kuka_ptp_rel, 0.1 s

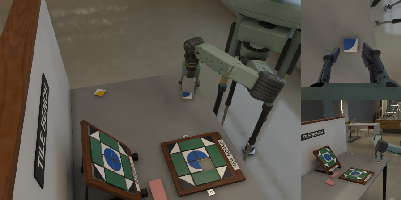R joints -29 109 73 138 65 87 40, 440 -212 60, 0 0 -100, -50 87 0, 63. Torso joints 615. Base. Camera 1327 211 885, -58 -44 -69, -60 80 0

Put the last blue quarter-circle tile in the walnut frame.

; hold
